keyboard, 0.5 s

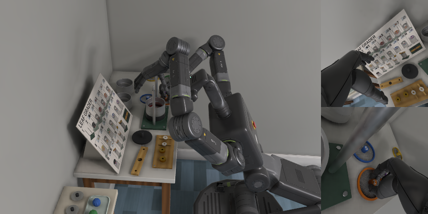R 32 1114 1616, 9 99 8, -67 0 74, 13, tips 15 35 124, 21 62 125, 4 63 125, -13 58 122, -28 60 109. L -37 782 1209, 0 100 0, 100 0 -8, 96, tips 15 12 123, 21 -106 124, 4 -106 125, -13 -107 122, -28 -104 102. Base. Camera 1132, 0 59 81, 100 0 0

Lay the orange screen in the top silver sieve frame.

R> d4 r47 s11 q3 x12 thumb 0 -4 1 middle 0 -1 -1
